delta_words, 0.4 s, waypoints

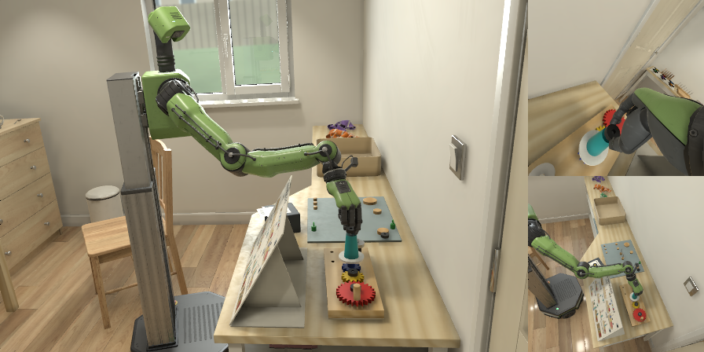R 210 565 1151, 3 100 -3, 26 -4 -97, 11, tips 9 28 125, 22 62 126, 6 45 69, -11 41 61. Base. Camera 737, -2 32 95, 100 6 0

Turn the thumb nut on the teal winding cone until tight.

R right 1 up 1 away 1 tipaway 0 close 11t506498500i494502500m500500499r500501499 B500500500
